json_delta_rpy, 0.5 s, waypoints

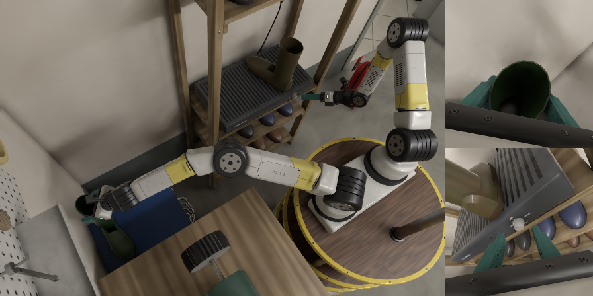R 569 -187 71, 71 42 -56, 0 -80 -60, 50. L 545 912 200, 42 57 -71, 81 -59 0, 80. Camera 10 711 1397, 36 -26 -89, -54 -84 3

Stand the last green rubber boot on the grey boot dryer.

{"right": {"position": {"x": -0.1, "y": -0.7, "z": -0.1}}, "left": {"position": {"x": 0.3, "y": -0.2, "z": 6.0}, "rotation": {"roll": 0.3, "pitch": -0.1, "yaw": -0.1}, "grip": 0.60}}
